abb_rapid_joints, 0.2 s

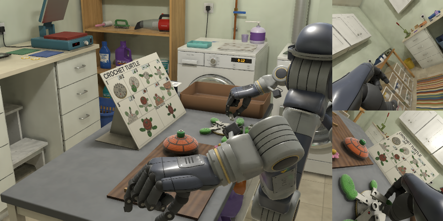R joints 60 9 -52 112 41 -70 -45, 487 -162 78, 36 11 -93, 71 62 35, 3, tips 15 35 124, 16 60 125, 7 45 63, -10 42 56, -22 42 51. L joints 93 35 9 102 47 -90 -38, 179 678 226, 36 34 -87, -64 -59 -50, 27, tips 15 -18 124, 15 -76 125, 7 -44 74, -10 -40 66, -21 -39 60. Torso joints 553. Base. Camera -176 1064 597, 59 -73 -35, -78 -63 0
T_ROB_R: MoveAbsJ [59.8,9.2,-51.8,112.5,41.2,-69.5,-44.5], vmax, fine, tool0;
T_ROB_R: g_MoveTo 3.0;
T_ROB_R: Set_thumb [15.4,34.7,123.9];
T_ROB_R: Set_index [15.5,60.3,125.2];
T_ROB_R: Set_middle [6.8,45.0,63.1];
T_ROB_R: Set_ring [-10.4,42.1,56.2];
T_ROB_R: Set_little [-22.1,42.0,51.1];
T_ROB_L: MoveAbsJ [92.6,35.5,9.4,101.7,47.1,-90.0,-37.9], vmax, fine, tool0;
T_ROB_L: g_MoveTo 26.9;
T_ROB_L: Set_thumb [15.0,-17.8,124.2];
T_ROB_L: Set_index [15.0,-75.7,125.3];
T_ROB_L: Set_middle [6.5,-43.8,74.0];
T_ROB_L: Set_ring [-9.9,-39.9,65.9];
T_ROB_L: Set_little [-21.0,-39.4,59.8];
Set_torso [553.4];
Set_base [0.0,0.0,0.0];

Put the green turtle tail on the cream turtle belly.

T_ROB_R: MoveAbsJ [55.5,22.4,-51.4,103.0,53.6,-73.1,-48.4], vmax, fine, tool0;
T_ROB_R: g_MoveTo 0.0;
T_ROB_R: Set_thumb [16.3,48.6,119.6];
T_ROB_R: Set_index [17.6,47.5,120.9];
T_ROB_R: Set_middle [6.8,45.1,63.1];
T_ROB_R: Set_ring [-10.6,42.3,55.9];
T_ROB_R: Set_little [-21.7,42.1,51.2];
T_ROB_L: MoveAbsJ [92.5,35.5,9.3,101.7,47.0,-89.9,-37.9], vmax, fine, tool0;
T_ROB_L: g_MoveTo 27.0;
T_ROB_L: Set_thumb [15.2,-18.2,124.2];
T_ROB_L: Set_index [15.4,-75.1,125.3];
T_ROB_L: Set_middle [6.5,-43.9,74.2];
T_ROB_L: Set_ring [-9.9,-39.9,65.8];
T_ROB_L: Set_little [-21.6,-39.5,59.3];
Set_base [0.0,-0.1,0.0];
